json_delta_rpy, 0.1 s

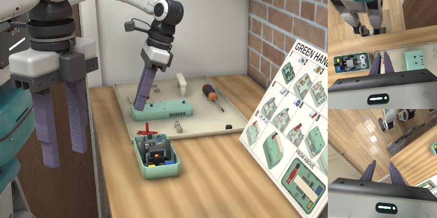R 323 -330 237, 0 0 -100, 52 85 0, 49. L 367 246 97, -33 -8 -94, -25 97 1, 12. Base. Camera 529 -1031 574, -7 93 -36, 100 6 -3

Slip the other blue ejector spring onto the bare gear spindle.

{"left": {"position": {"x": 3.9, "y": -23.6, "z": 0.0}, "grip": 0.00}}
